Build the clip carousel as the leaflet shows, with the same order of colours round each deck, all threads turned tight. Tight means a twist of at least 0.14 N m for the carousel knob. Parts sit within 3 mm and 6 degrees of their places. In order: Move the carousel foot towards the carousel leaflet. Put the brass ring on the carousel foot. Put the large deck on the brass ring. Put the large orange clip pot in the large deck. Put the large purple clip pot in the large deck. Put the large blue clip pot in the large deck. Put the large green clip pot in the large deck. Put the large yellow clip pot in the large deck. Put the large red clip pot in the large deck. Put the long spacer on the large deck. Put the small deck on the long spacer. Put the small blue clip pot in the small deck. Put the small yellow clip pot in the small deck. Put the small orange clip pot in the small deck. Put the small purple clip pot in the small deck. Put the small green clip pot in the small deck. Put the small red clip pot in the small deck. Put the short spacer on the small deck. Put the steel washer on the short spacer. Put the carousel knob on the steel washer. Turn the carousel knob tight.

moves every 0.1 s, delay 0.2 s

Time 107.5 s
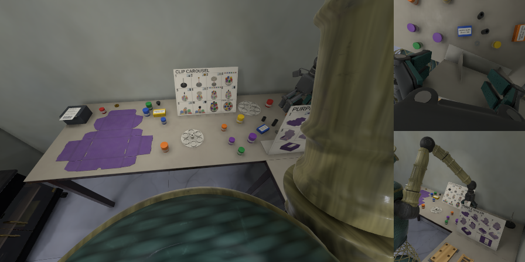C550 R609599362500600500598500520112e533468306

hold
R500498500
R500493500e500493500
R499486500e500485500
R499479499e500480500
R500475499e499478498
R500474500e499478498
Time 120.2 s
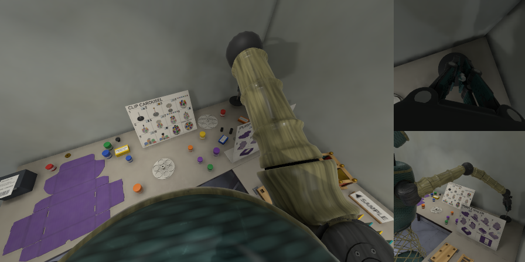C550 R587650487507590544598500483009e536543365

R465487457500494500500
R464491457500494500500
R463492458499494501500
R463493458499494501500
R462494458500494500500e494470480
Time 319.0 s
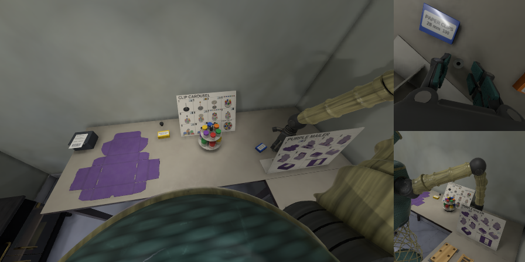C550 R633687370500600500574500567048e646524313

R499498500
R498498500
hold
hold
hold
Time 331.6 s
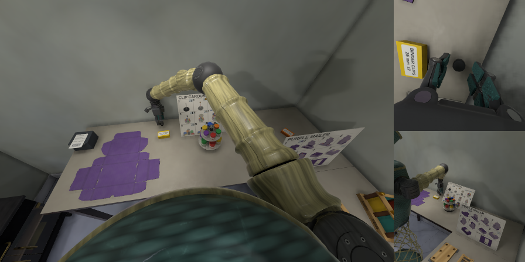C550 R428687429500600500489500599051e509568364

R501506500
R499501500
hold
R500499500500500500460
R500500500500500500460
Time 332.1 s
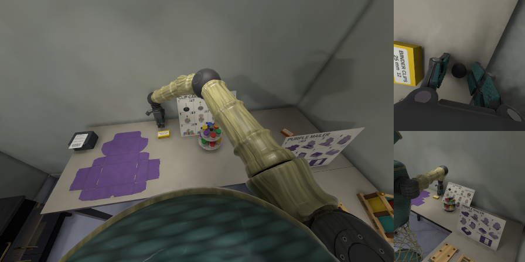C550 R428693429500600500489500599051e508573364

R500500500500500500460
R500500499500500500469
hold
R500500500
hold
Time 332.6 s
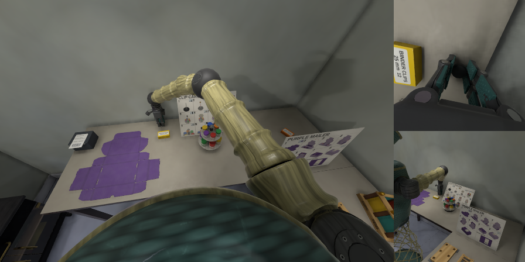C550 R428693428500600500489500599029e508573364

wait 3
R500490499
R501480498
R504468494
R507461488500499500500
R512456484500498500500e523456500
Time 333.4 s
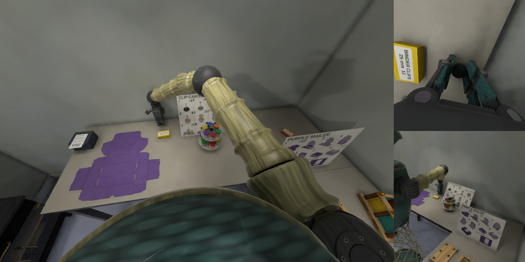C550 R428689428500600500489500599029e509569364

R519455481499497500500
R525457480499496500500
R530461479499495500500
R534466479499495500500
R538469479499494499500
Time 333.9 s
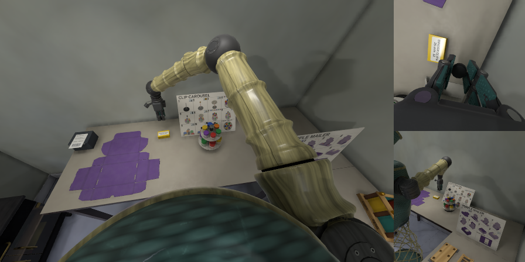C550 R438664418499600501484499599029e525539363

R541473479499493499500e542468493
R543476478499493499500
R545479479499493500500
R546481479499493500500
R546484479499492499500e546480489
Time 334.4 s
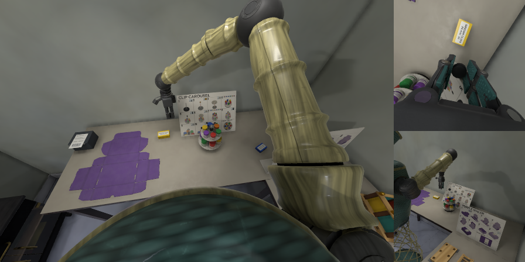C550 R457650408500600501473499596029e543523359

R547486480499492499500
R548488481499492499500
R549489480499492499500
R549490480499491499500e549490483
R549491481499491500500e550493482
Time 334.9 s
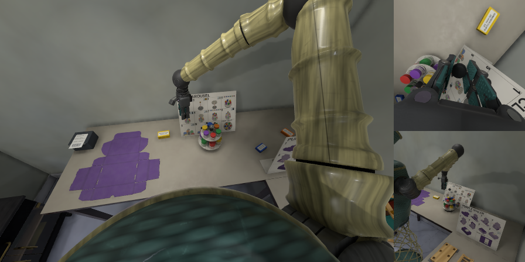C550 R485641396499600501458499591029e572510350

R549493481499492500500e549494481
R548495482500492499500e546496481
R542500484500493499500
R534506487499494499500
R519512493
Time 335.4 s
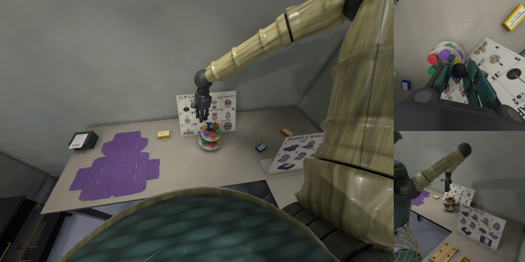C550 R511637385499600501444499583029e598507340

R506514497
R500509500
hold
hold
hold
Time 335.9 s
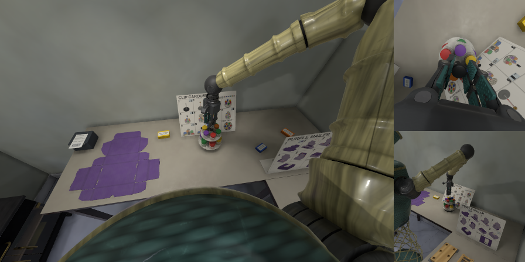C550 R518642383500600499441501581029e601509339

R500501500
hold
hold
hold
hold
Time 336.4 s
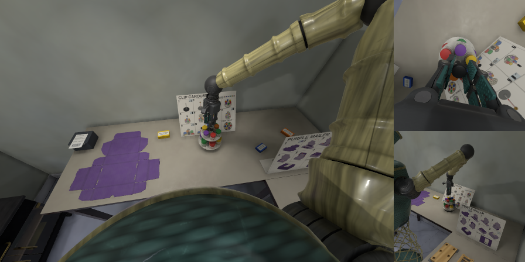C550 R518642383500600500441500581029e601509340

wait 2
R503501502
R507503504
R508503505
R508503505
hold
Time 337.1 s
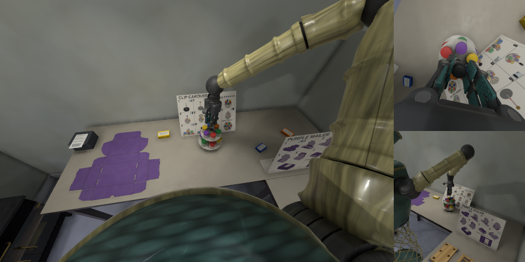C550 R520643384500600499441500581029e602509340

hold
hold
R499500500
R500503500e502504501
R500506500
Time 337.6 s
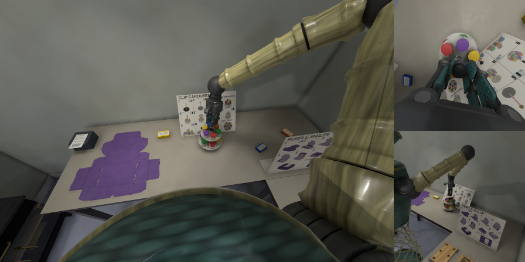C550 R522644385500600500441500581029e603510340

R500507500
R499506500
R499504499
hold
hold
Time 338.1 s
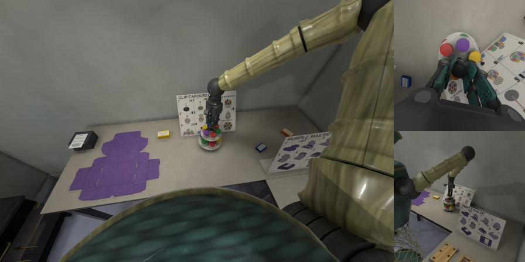C550 R522647385500600499441501581029e603512341

R500500500500522500500
R500500499500545500500e482483497
R500500499500554500500
R500500499500554499500e473478496
R500500499500554499500
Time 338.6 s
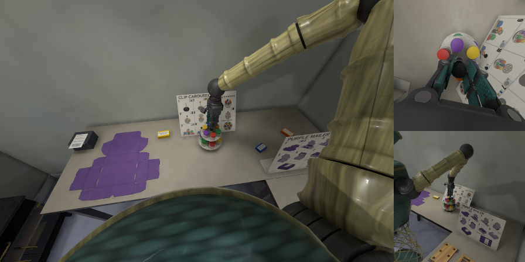C550 R522647385499600500480500598029e599508340

R500501498500554499500
R500501498499554499500e463478494
R500501498499554499500
R500501497499555500500e460481494
R500501497499555500500e461483494
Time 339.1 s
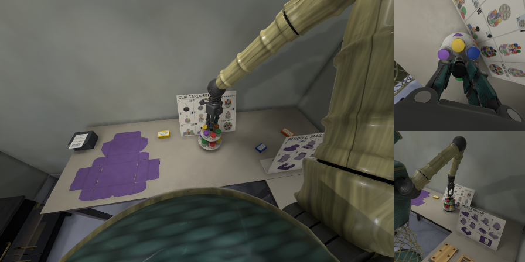C550 R522647385500600500573500568029e582496337

R499501497499554499500
R499501497499554499500e460488493
R499501497499554500500
R499501497499554500500
R498501497499554499500
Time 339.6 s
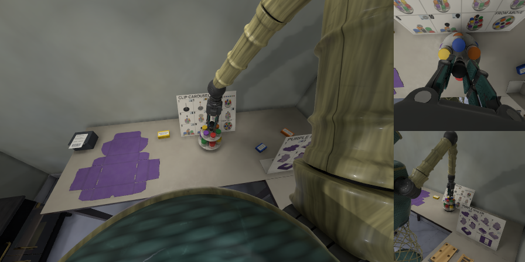C550 R522647385499600500593501462029e556486333

R498501497499554499500e461495493
R498501497499554499500
R498501497499554500500
R498501498499554500500e465500494
R498501498499551500513
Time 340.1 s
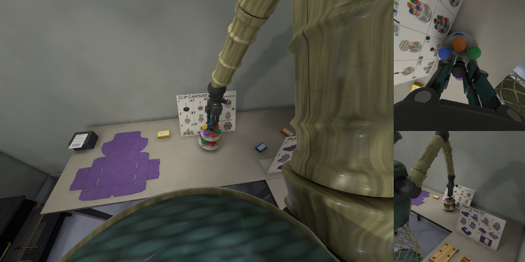C550 R522647385500600501516501401029e536484329

R497501498499532500500
R497501499499511500500
R500500500
hold
hold
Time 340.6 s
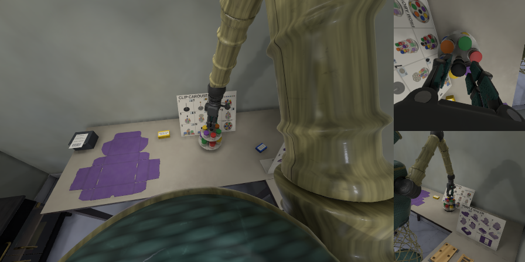C550 R522647385500600500468500405042e527484327

hold
hold
hold
R501500500500479500500
R501499500500457500500e530499506
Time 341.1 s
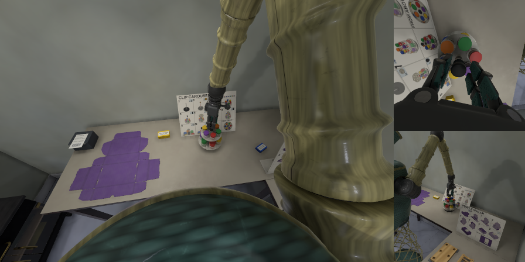C550 R522647385500600500468500405042e527484327

R501499501500450500500
R502499502500449500500
R500500501500449500500e536503508
R498500500500450500500
R499500500500450501500
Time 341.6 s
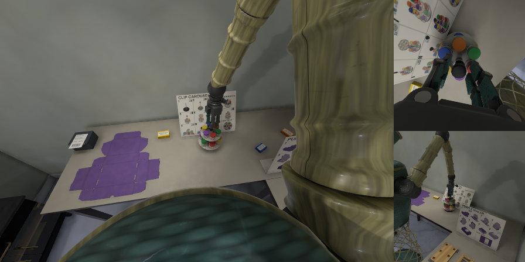C550 R522647385500600500555500416042e544484331

R500500500500450501500
R500500500500450500500e538509507
R499500500500450500500
R499499500500450500500
R499499500500450501500
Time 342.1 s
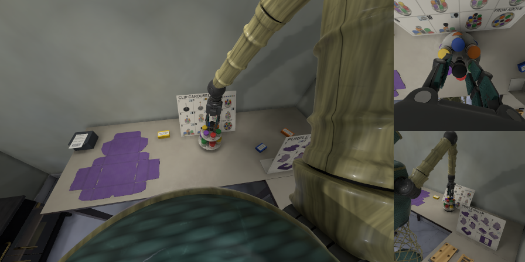C550 R522647385500600500599500488042e560487334

R499500499500450501500e540517507
R500500499501450500500
R500500499501450500500e536519506
R499500499500450500500
R499500499500450500500
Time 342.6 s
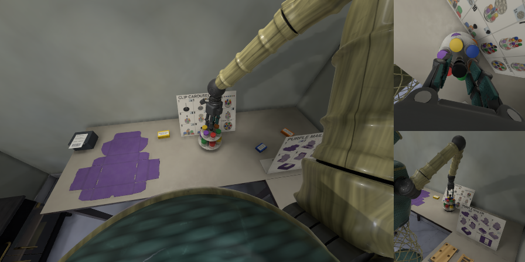C550 R522647385500600500559500581042e584497338

R499500500500450500500e530522505
R499500499500449500500
R500500499500449500500
R500500499500450500500e524520503
R500500499500450500500
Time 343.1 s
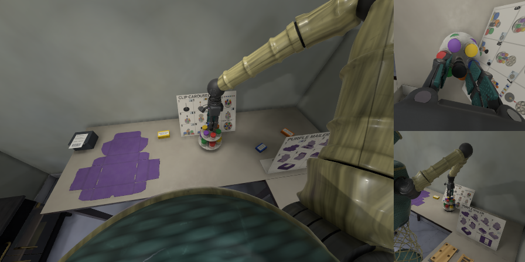C550 R522647385500600500476500597042e597507340

R501500500500450500500
R500500500500453500500e517517502
R499499499500471500500
R500500499500490500500
hold
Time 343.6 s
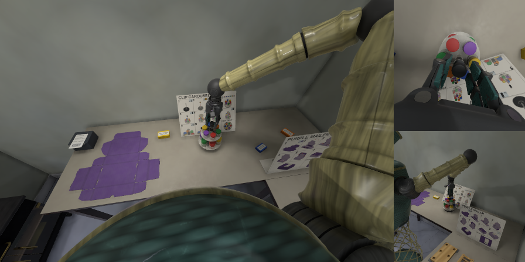C550 R522647385500600500408500540042e609518342

R499500500500500500479
hold
hold
hold
R500500500500504500500
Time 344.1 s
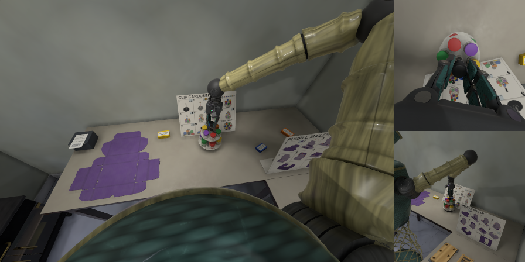C550 R522647385500600500408500539029e609518342

R500500500500522500500
R499500500500542500500e488486498
R499500500500551500500
R499500500500552500500
R499500500500552500500e479481497
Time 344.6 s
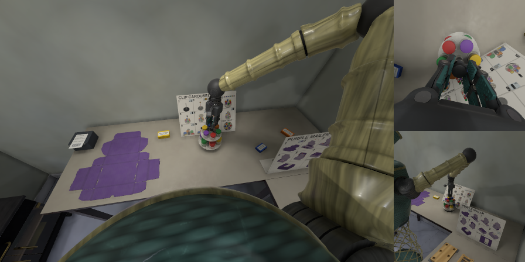C550 R522647385500600500432500574029e606515341

R499500500500553500500
R499500500500553500500
R499500500500552499500e471479496
R499500500499552499500
R500500500499552500500
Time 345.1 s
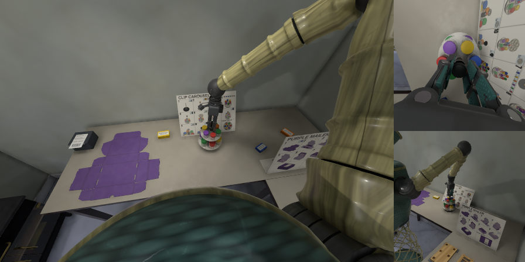C550 R522647385500600500535500594029e590501339

R500500500500552500500
R500500500500552499500e462482494
R499500500499552499500
R500500500499552500500
R500500499500552500500
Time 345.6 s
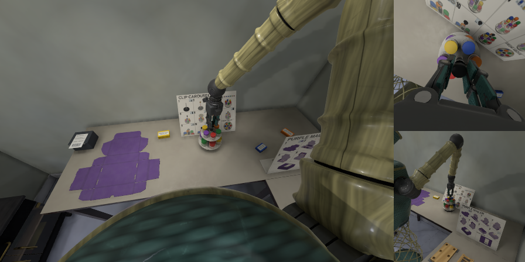C550 R522647385500600500598500522029e571491336

R500500499500552499500e459488493
R500500499500552499500
R500500499500552499500
R500500499499552499500e463495493
R500500499499552499500
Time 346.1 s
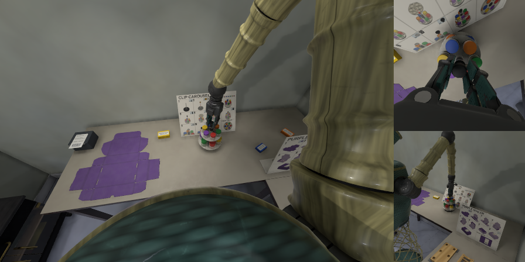C550 R522647385499600500571501430029e550485332

R500500499499552499500
R500500499499552499500e464499494
R500501499499552499500
R500501499499552499500
R500501499499552499500e465503493
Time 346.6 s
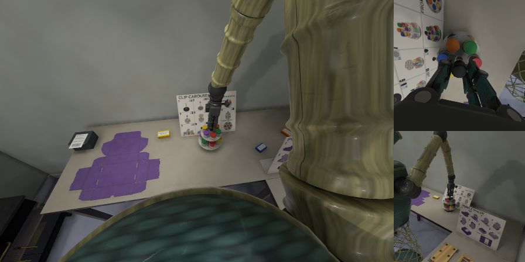C550 R523647385499600501489500401029e535484329

R500501499499552499500
R500501499499552500500
R500501499499548500513
R500501499499530499500
hold
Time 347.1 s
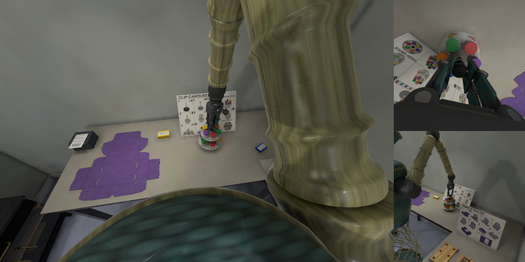C550 R522647385500600500407500462031e512486324

R500500500500501500500
hold
hold
R500499499500477500500e520495504
R500499500500454500500
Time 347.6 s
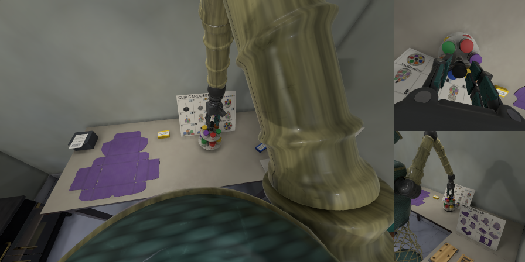C550 R522647385500600500404500471042e509487323

R502500501500447500500
R501500501500446500500
R499500500500446501500e540496509
R499499500500447501500
R500500500500447500500e536500508
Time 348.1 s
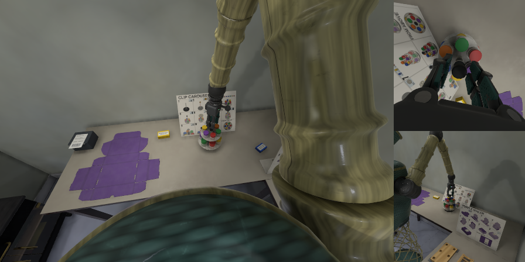C550 R522647385500600500459500409042e524484326

R500500501500447500500
R499500501500447500500
R499499500500447500500
R499499500500447501500
R499500500500447501500e541508508
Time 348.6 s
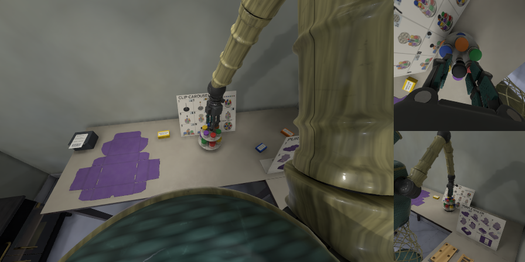C550 R522647385500600500557500418042e544485331

R500500500500447500500
R499500500500447500500e540512508
R498500499500446500500
R499500499500446500500
R500500500500447501500e542519507
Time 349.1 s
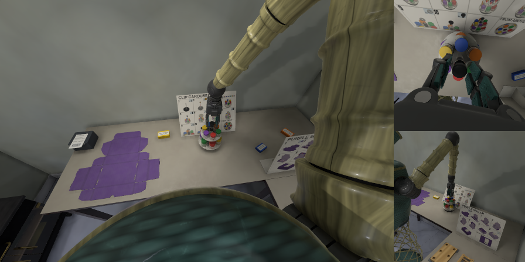C550 R522647385500600500600500506042e565489335

R500500500500447501500
R500500500501447500500e539522506
R499500499501447500500
R499500499500447500500
R500499499500447500500e530522505
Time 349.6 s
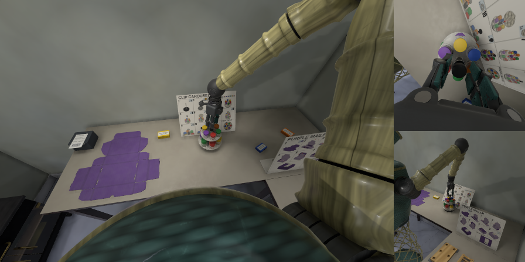C550 R522647385500600500538500592042e590501339

R500500499500446500500
R501500499500446500500e525522503
R500500499500447500500
R500500499500450500500
R500500499500469500500e512512502
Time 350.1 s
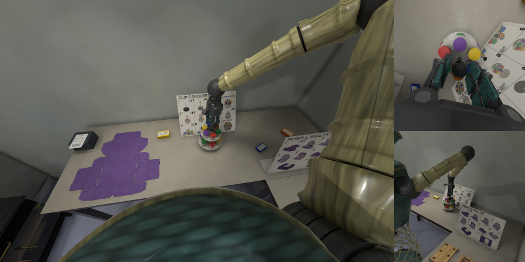C550 R522647385500600500441500581042e604513341

hold
R499500500
R499500500500500500480
hold
hold
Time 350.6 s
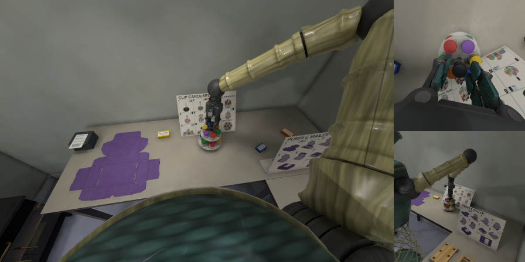C550 R522647385500600500421500561041e607516342

hold
R500500499500504500500
R500500500500522500492
R499500500500542500500e486486498
R499500500500551500500
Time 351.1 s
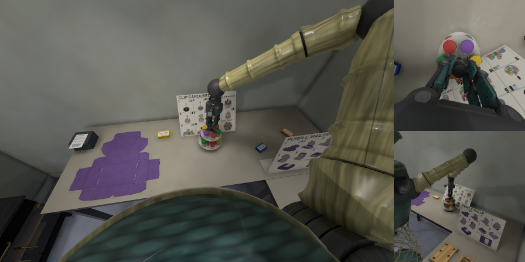C550 R522647385500600500425500567029e607516341

R499500500500552500500
R499500500500552500500e476480497
R499500500500552500500
R499500500500552500500e471479496
R499500500499552499500
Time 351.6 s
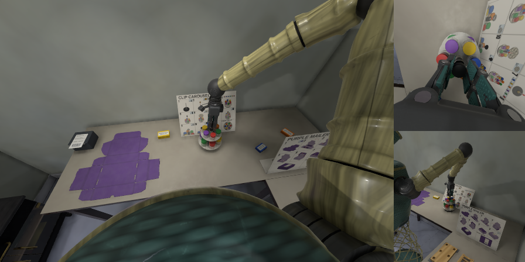C550 R522647385499600500521500598029e593504340

R499500500499552499500e466480495
R500500500500553500500
R500500500500553500500
R500501500499552499500e462484495
R499501500499552499500
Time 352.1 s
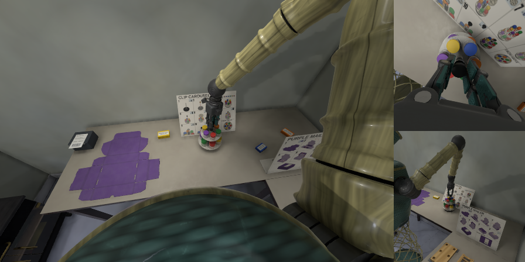C550 R522647386499600500594500535029e574493336

R500501500500552500500
R500501499500552499500e461489493
R500501499500552499500
R500501499500552499500
R500501499500552499500
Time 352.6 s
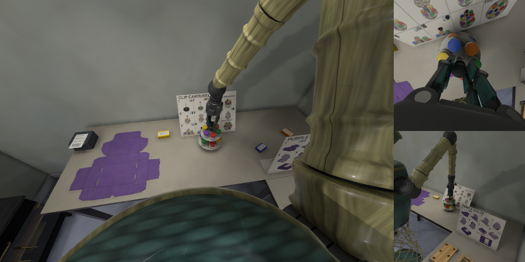C550 R522647385499600500580501440029e555486333

R500501499500552499500e465496494
R500501499499552499500
R500501499499552500500
R500501499499552499500
R500501499499552499500
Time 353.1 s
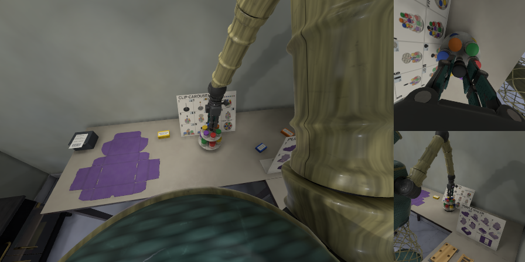C550 R522647385499600500503501400029e539484330

R500501499499551499500
R500501499499552499500e466505493
R500501499499552500500
R500501499499552500500
R500501499499548500513
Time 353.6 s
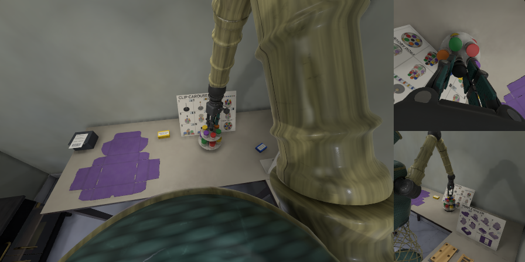C550 R522647385500600500418500443029e520485326

R500501499500530499500
hold
hold
hold
hold
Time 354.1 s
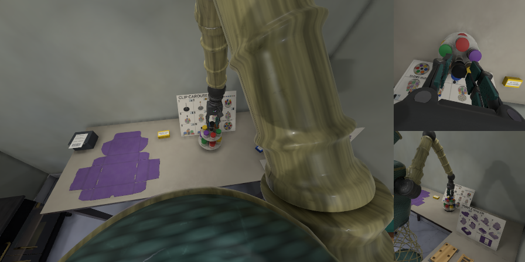C550 R522647385500600500400500496042e506488322

hold
R500500499500478500500
R500500500500456501500
R501499500499449501500e540491510
R501500501500449500500
